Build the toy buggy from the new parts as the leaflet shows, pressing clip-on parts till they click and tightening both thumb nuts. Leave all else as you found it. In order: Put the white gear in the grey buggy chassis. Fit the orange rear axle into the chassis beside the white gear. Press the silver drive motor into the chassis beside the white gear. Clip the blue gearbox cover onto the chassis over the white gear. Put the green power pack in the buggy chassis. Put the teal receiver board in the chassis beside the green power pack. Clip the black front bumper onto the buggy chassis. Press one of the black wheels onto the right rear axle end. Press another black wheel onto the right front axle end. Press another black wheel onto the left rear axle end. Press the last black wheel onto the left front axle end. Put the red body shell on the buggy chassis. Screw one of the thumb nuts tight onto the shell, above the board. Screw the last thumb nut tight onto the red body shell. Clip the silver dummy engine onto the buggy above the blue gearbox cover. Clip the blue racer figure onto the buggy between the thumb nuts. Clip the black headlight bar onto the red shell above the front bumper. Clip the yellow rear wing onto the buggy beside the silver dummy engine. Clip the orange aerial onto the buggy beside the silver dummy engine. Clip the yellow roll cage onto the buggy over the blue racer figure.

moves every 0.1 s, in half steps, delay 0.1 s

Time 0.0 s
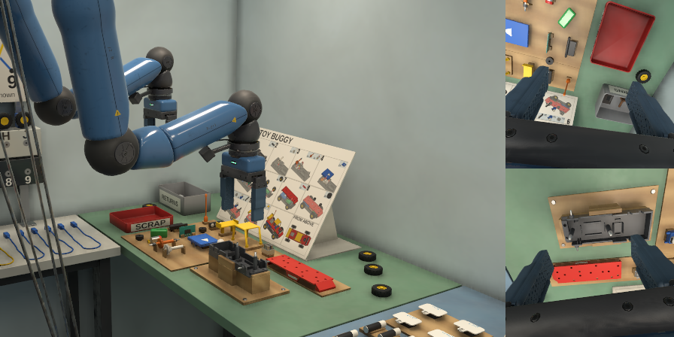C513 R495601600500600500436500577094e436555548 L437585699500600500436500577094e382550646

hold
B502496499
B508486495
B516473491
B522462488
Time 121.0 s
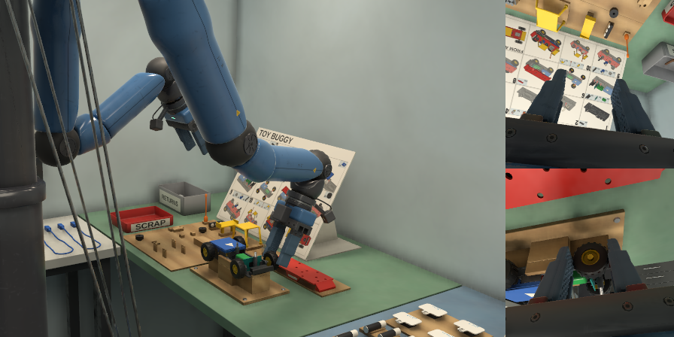C513 R514630603463589474558500418043e490552557 L466581675537587534432500573056e395565602

R489500492
R486500489
R482500487
R479502484
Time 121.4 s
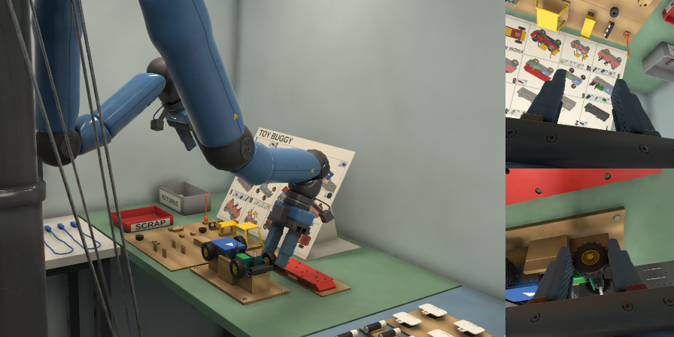C513 R513629603464590475557500418043e488554555 L466581675537587534432500573056e395565602

R476502482
R474502481
hold
R495496496500500500500
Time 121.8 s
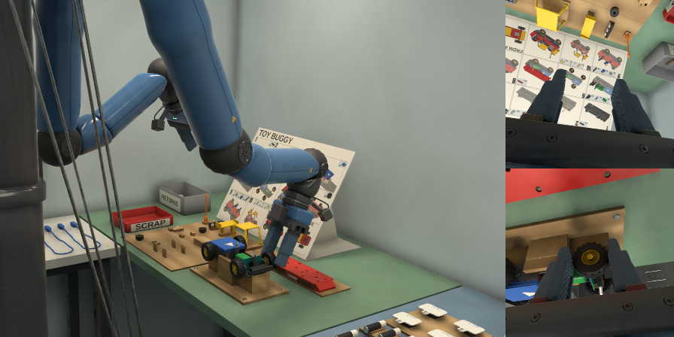C513 R513629603465591476557500418043e487555554 L466581675537587534432500573056e395565602

hold
hold
hold
hold
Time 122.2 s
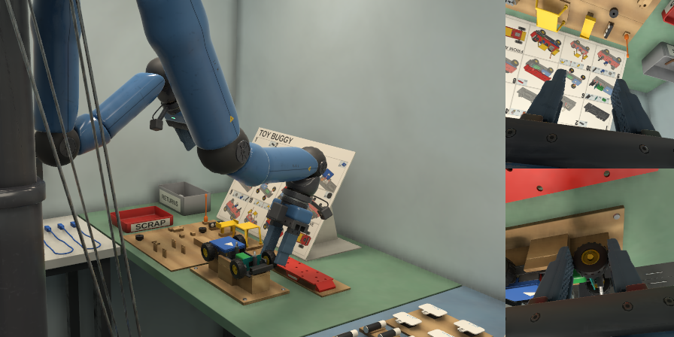C513 R513628603467591477557500418043e487555554 L465581674537587534432500573056e394565602

hold
hold
R498498499500500500500
hold
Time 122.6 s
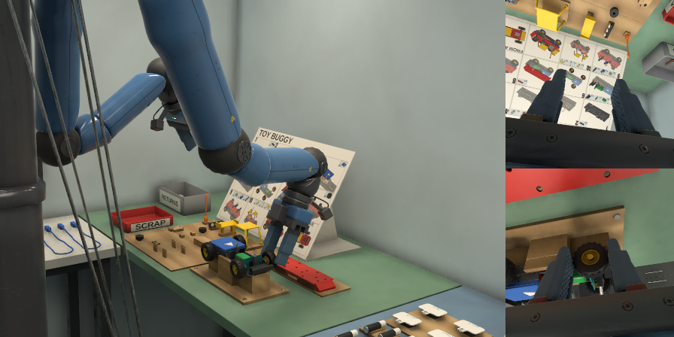C513 R513629603466591476557500418043e487555554 L466581675537587534432500573056e395565602

hold
hold
R500500500500500500500
hold
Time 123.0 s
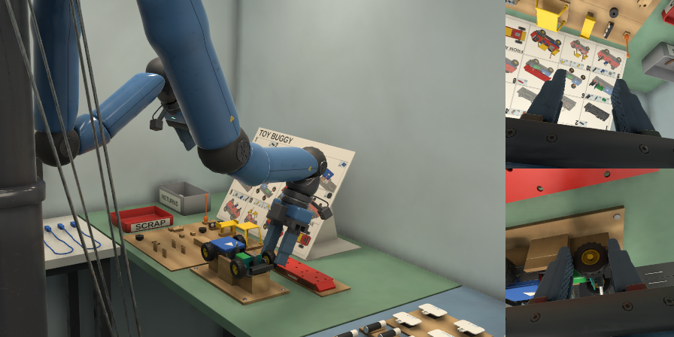C513 R513629603466591477557500418043e487555554 L466581675537587534432500573056e395565602

hold
hold
hold
R500498500500500500513
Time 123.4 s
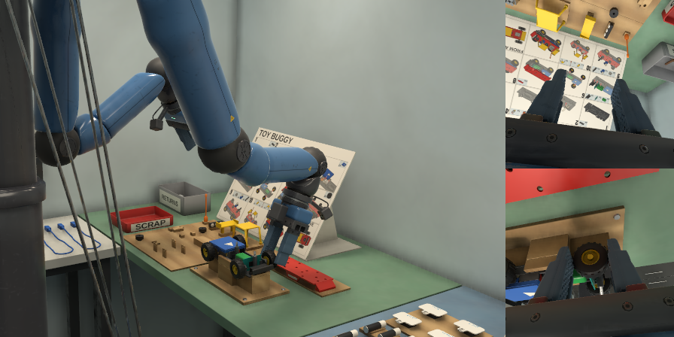C513 R513629603466591477557500418043e487555554 L466581674537587534432500573056e395565602

hold
hold
hold
hold
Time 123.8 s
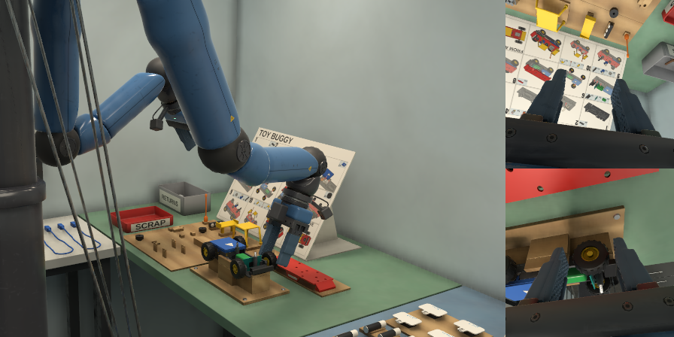C513 R513628603466591477557500418056e487555554 L466581675537587534432500573056e395565602

hold
R505488504499500502500
R511474508
R519468512
R522470514498502499500
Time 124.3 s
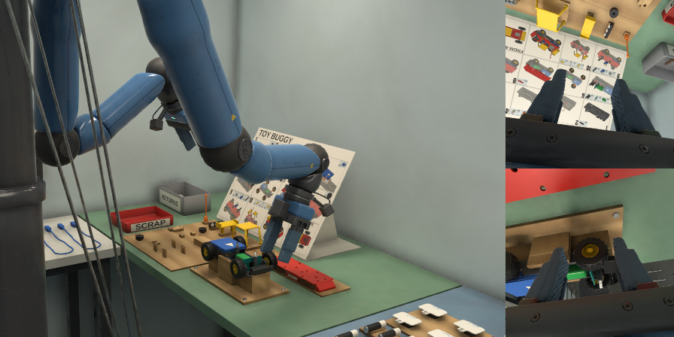C513 R514626604466591476557500418056e488554555 L466581675537587534432500573056e395565602

R522480517496518492500
R522494517493538482522
R522506514492554474500
R519514512491562471500
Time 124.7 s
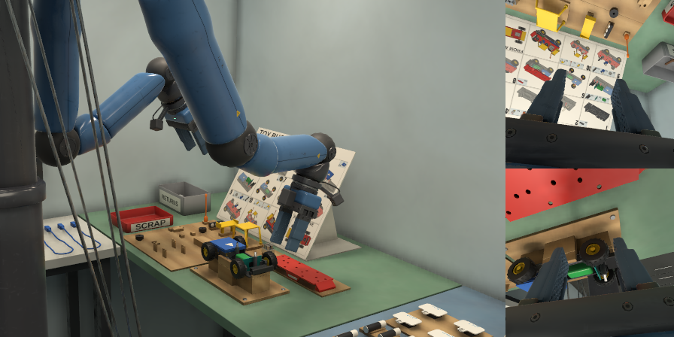C513 R519622607468592478544494411056e490552557 L466581675537587534432500573056e395565602

R516516512493566472500
R518516513495568474500
R518516513496570475500
R519516512501570476500
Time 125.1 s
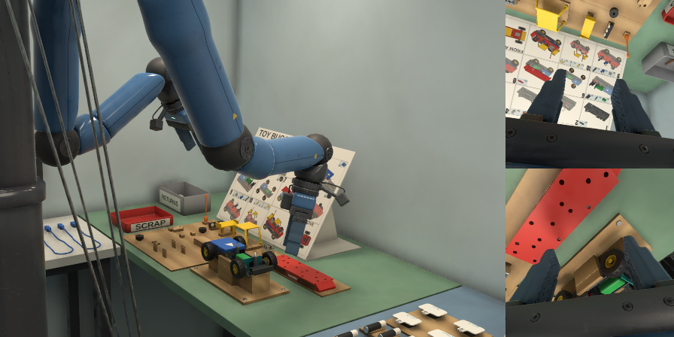C513 R523625610480597486493484401078e488554555 L466581674537587534432500573056e395565602

R517516510502568477500
R517516510503570480500
R517516510504568481500
R513518510508562483500
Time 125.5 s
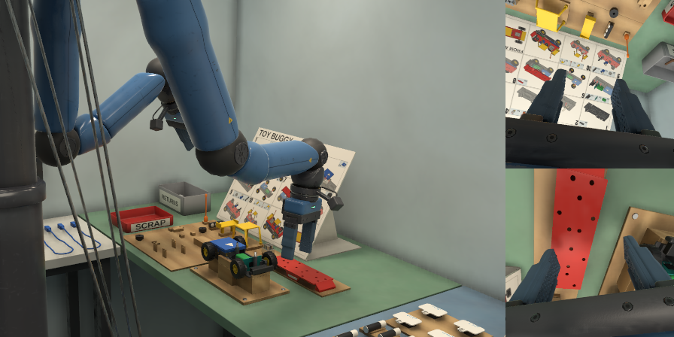C513 R527629612491599494441490420078e486556552 L466581675537587534432500573056e395565602

R510526507506542489500
R506530505502518497500
R503520502501504498500
hold
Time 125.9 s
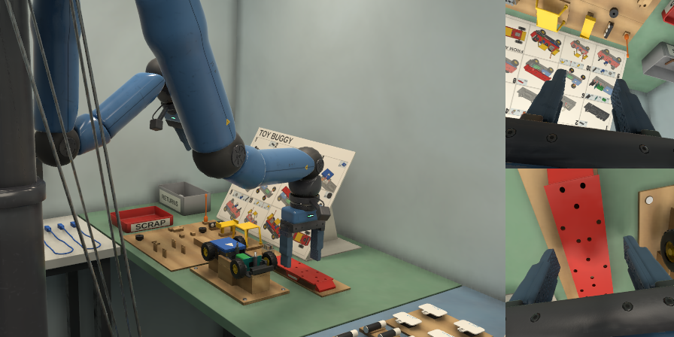C513 R530634614499600499418498442078e485556552 L466581674537587534432500573056e395565602

R498500499500500500500
hold
R500502500
R503512502
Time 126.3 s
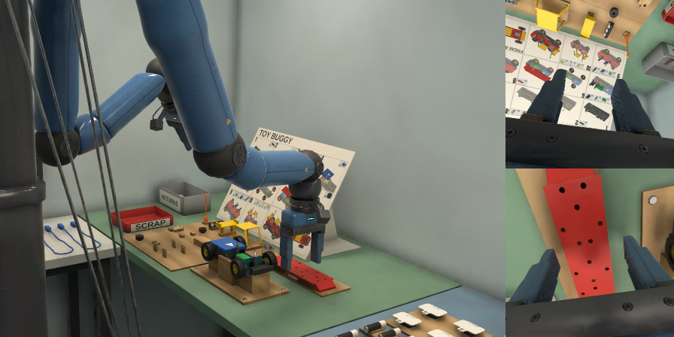C513 R530635614499600499418499443078e485556552 L466581675537587534432500573056e395565602

R505524504501500498500
R505528504
R502524501
R500512500
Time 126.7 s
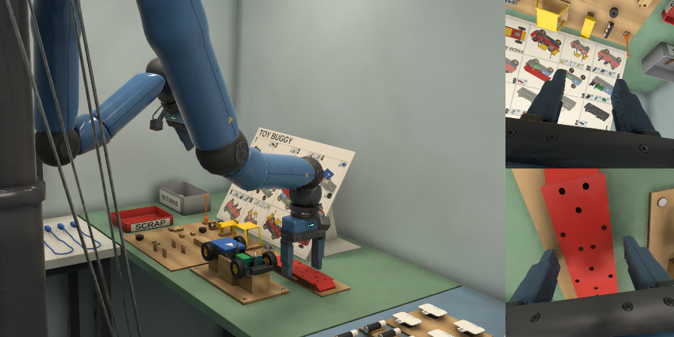C513 R531640615500600500418500443078e486555553 L466581675537587534432500573056e395565602

hold
hold
R498500499500500500460
R500500500500500500460
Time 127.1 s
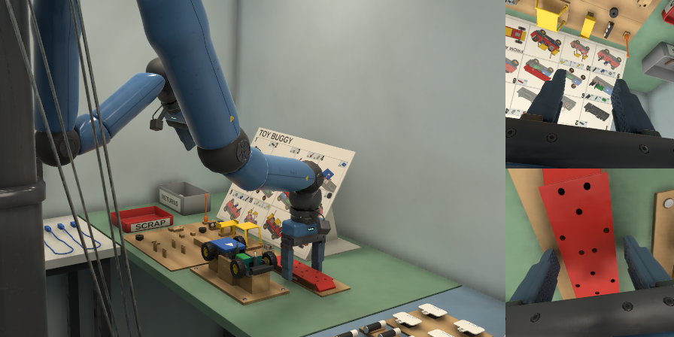C513 R531641615500600500418500443078e487555554 L466581674537587534432500573056e395565602

R500500500500500500460
hold
R500498500500500500460
R500498500500500500460
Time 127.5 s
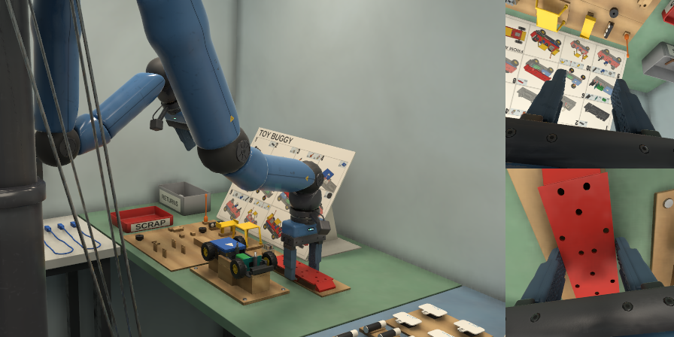C513 R531641615500600500418500443058e487555554 L466581675537587534432500573056e395565602

R500500500500500500490
R500500500500500500490
R500498500500500500490
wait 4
R500482500
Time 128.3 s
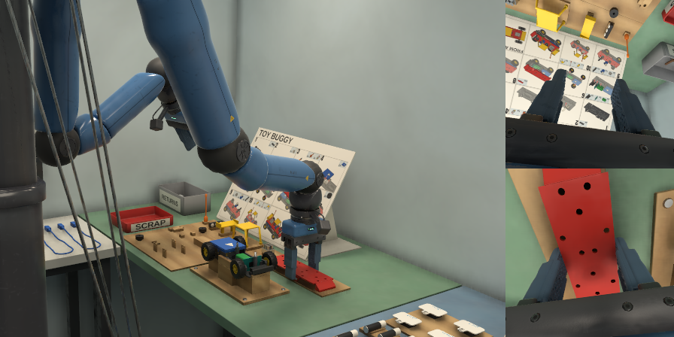C513 R531641615500600500418500443058e487555554 L466581675537587534432500573056e395565602

R498460499
R486438495
R472422491
R457414488
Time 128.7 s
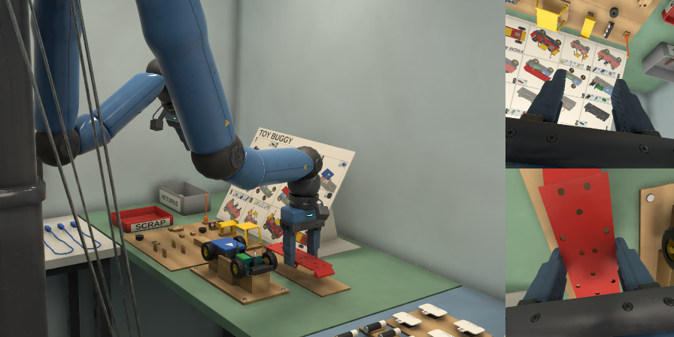C513 R529631614500600500418500443058e484557551 L466581675537587534432500573056e395565602

R442414484
R424434478
R407458474
R400480470
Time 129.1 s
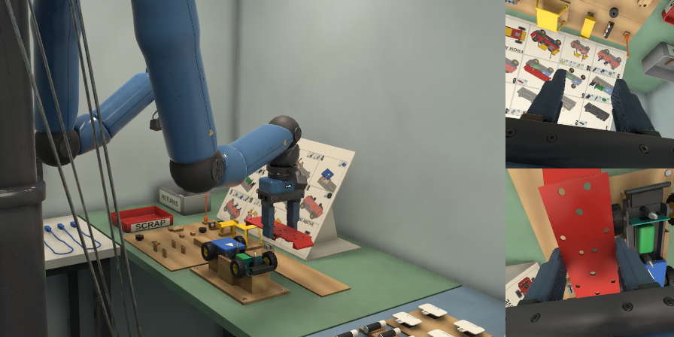C513 R514615610500600500418500443058e476561542 L466581675537587534432500573056e395565602

R404496471
R430516480
R463528490
R487530498
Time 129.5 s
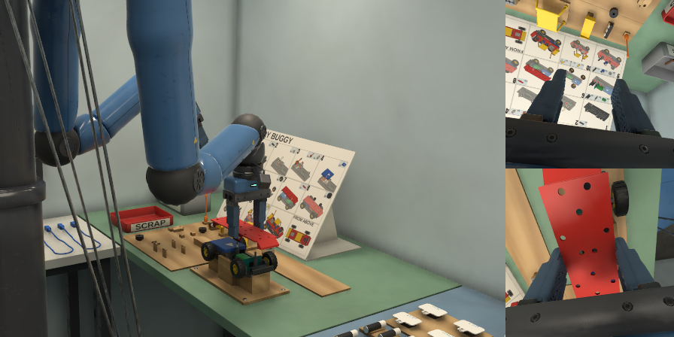C513 R497615605500600500418500443058e467564532 L465581674537587534432500573056e395565602

R497524500
R500512500
hold
hold
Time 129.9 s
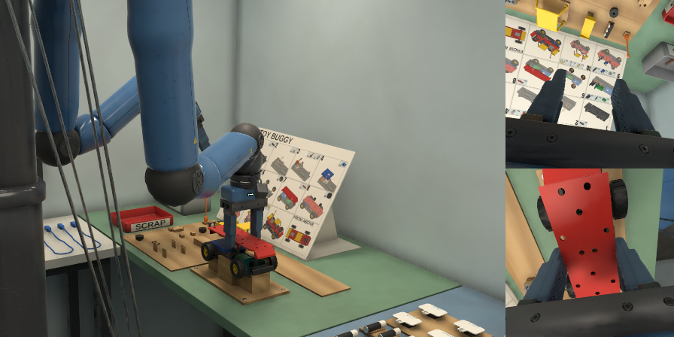C513 R496619605500600500418499443058e466564531 L466581675537587534432500573056e395565602

hold
hold
R500502500
R500508500500502500500
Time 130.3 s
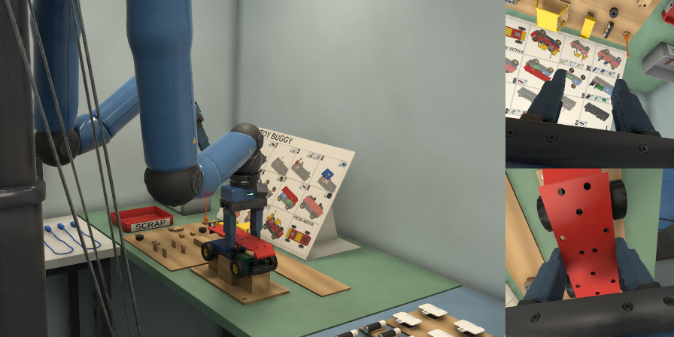C513 R496619605500600500418500443058e466564531 L466581674537587534432500573056e395565602

R500510500
R499510502
R500510500
R500510500
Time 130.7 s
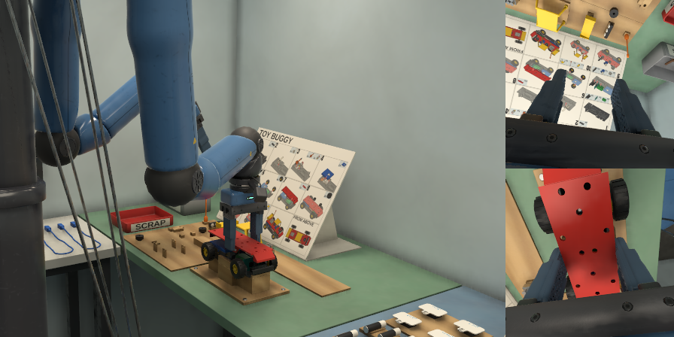C513 R496622605500600500418500443058e466564531 L466581675537587534432500573056e395565602

R500510500
R500510500
R500510500
R498510499
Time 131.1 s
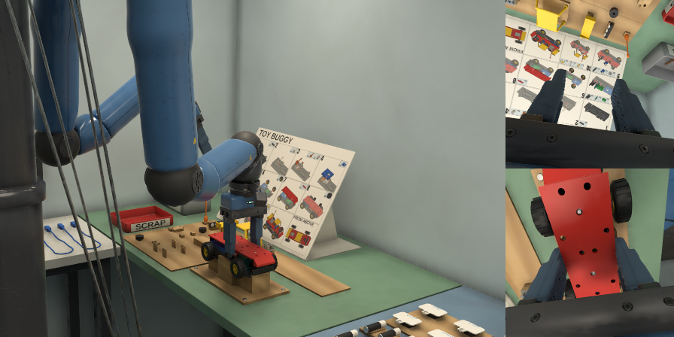C513 R496624605500600500418500443058e466564531 L466581675537587534432500573056e395565602

R500510500
R500506500
hold
hold
R500502500500500500511
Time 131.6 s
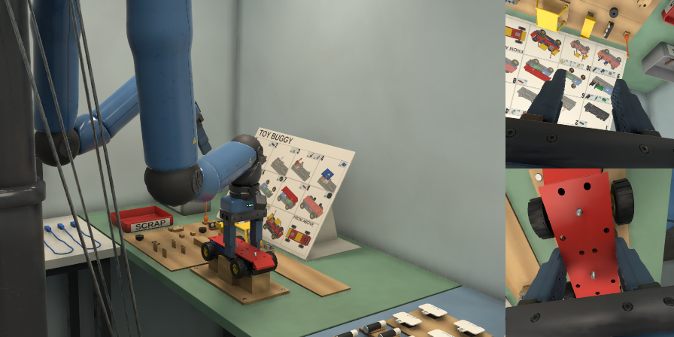C513 R496625605500600500418500443058e466564531 L466581674537587534432500573056e395565602

hold
hold
hold
hold
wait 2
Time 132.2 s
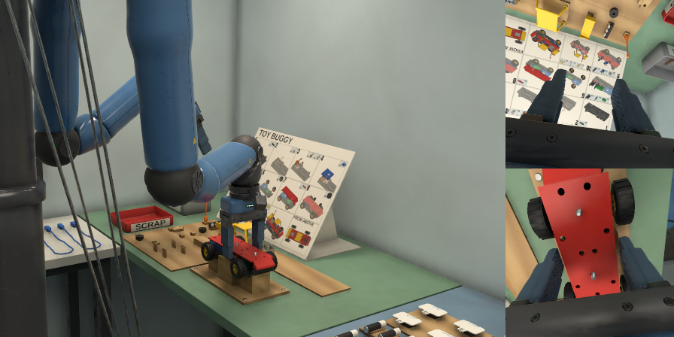C513 R496626605500600500418500443069e466564531 L466581675537587534432500573056e395565602

hold
R498482499 L486518499490482497484
R501464498 L471538499479464494500
R506456495501506498500 L460552497470448493500
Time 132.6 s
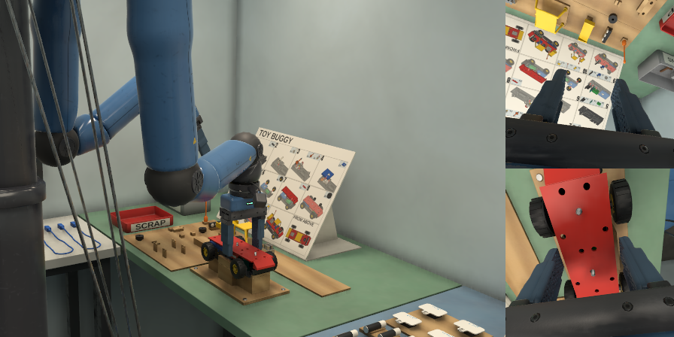C513 R496623605500600500418500443069e466564531 L464584674535588532425505566056e394565602

R515452486502514497500 L452562497465438494500
R538450466506534492500 L448568496464432495500
R558452449511556486500 L449568495468430496500
R567454437514566485500 L448566493471428499500
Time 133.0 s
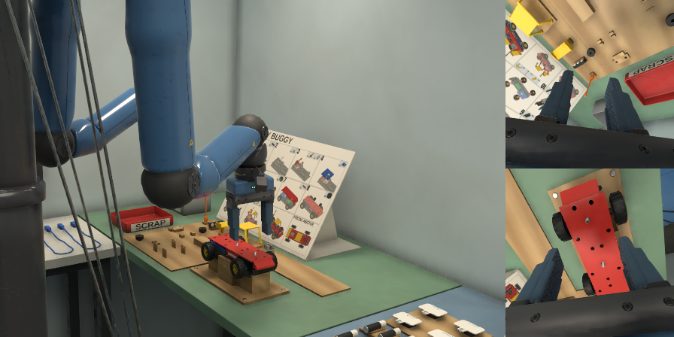C513 R502612600505600503408506460069e465565527 L453598674526594523404521520040e393564599

R568452436515566486500 L448566493472428501500
R569452437518566486500 L449566495473428503500
R571452438520566487500 L448568496475426504500
R571452438521566488500 L447568498476426505500
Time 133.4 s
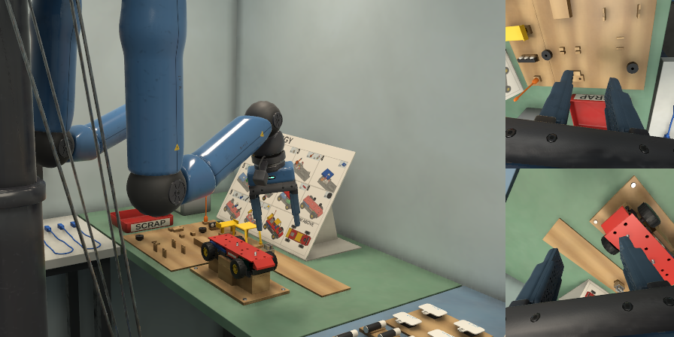C513 R517602585519598511402517512069e461565518 L442613673514598513409518462040e393564596

R568452439526566489500 L448566496478426509500
R568450439527564490500 L451564496482428511500
R569450437529562491500 L454562495486432512500
R569452437530562493500 L470554497491456508500
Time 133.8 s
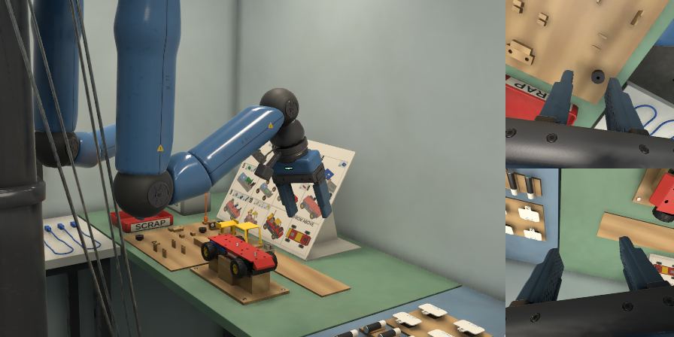C513 R532591572532593517421516560069e456565515 L430628672503600502444504417040e395564598

R567454440532558494500 L484544498496480505500
R555462453526546495500 L494524501
R538472466520532497500 L500506500
R520484483510516497500
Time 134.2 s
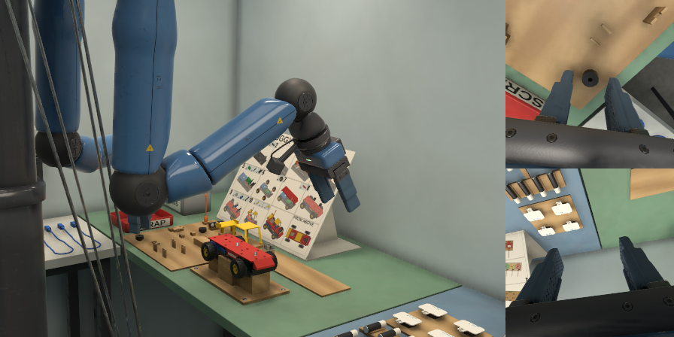C513 R545582560543588522451502587069e454565516 L427636672500600500457500410040e396565599

hold
hold
R500500500500500500500
hold
R500500500 L500502500
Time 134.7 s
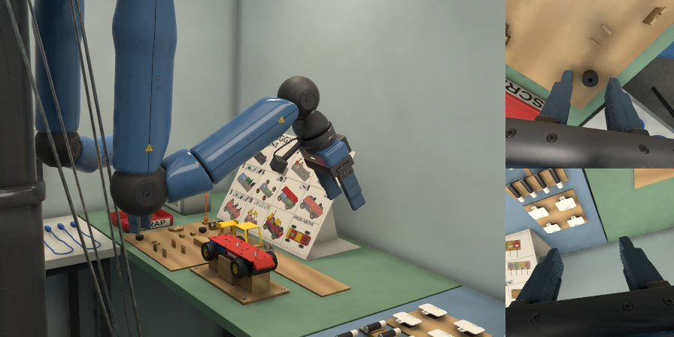C513 R546580559545587523455500589069e454565517 L427636672500600500457500410040e396564599

L497512500
L496524499
L497528500
L499524502
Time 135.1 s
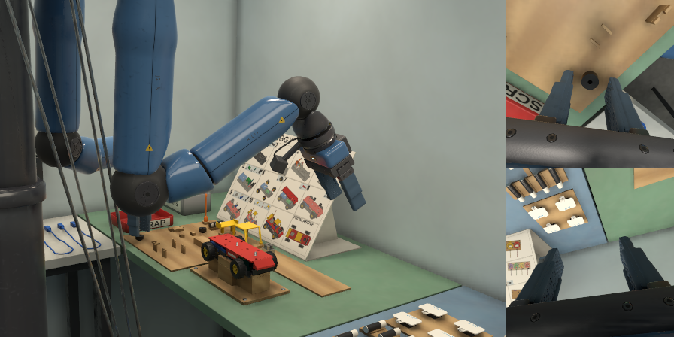C513 R546580559545587523454500589069e454565517 L427639672500600500457500410040e396565599

L500512500
hold
hold
L500500500500500500460
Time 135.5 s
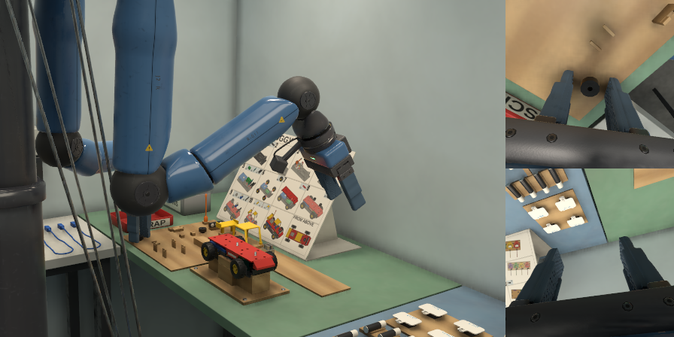C513 R546580559545587523454500589069e454565517 L426642672500600500457500410040e397565600

hold
hold
hold
hold
hold
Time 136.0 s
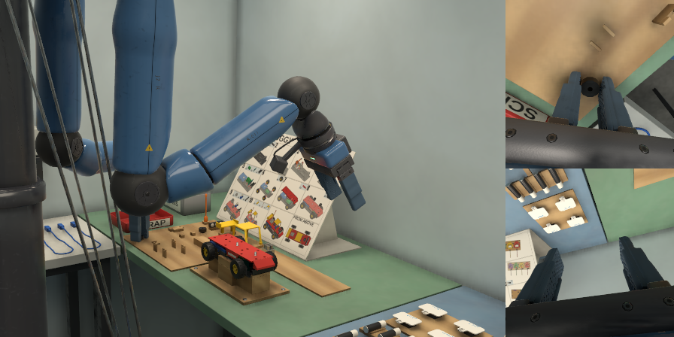C513 R546580559545587523454500589069e454565517 L426642672500600500457500410021e397565600

hold
hold
L500482500
L502464497
L517456480
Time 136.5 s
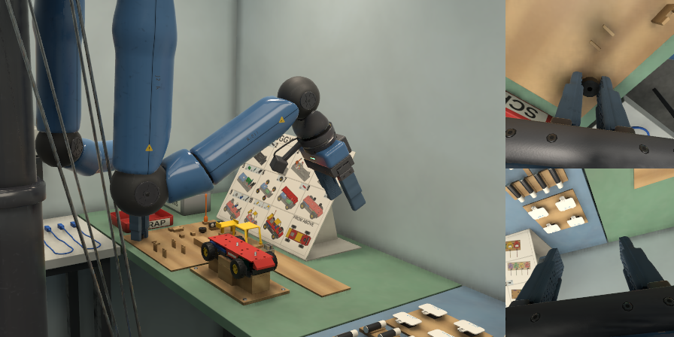C513 R546580559545587523454500589069e454565517 L426640672500600500457500410021e397565600

L536452462
L552454447
L564458438
L569462431498498499500
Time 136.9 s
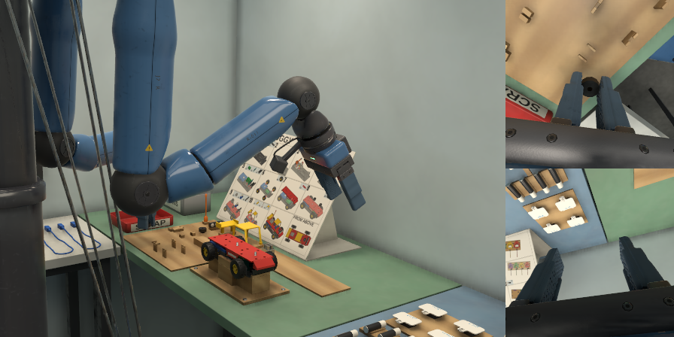C513 R546580559545587523454500589069e454565517 L434630664499600501457500410021e393564596

L571466431
L571472431
L573478429
L574484428
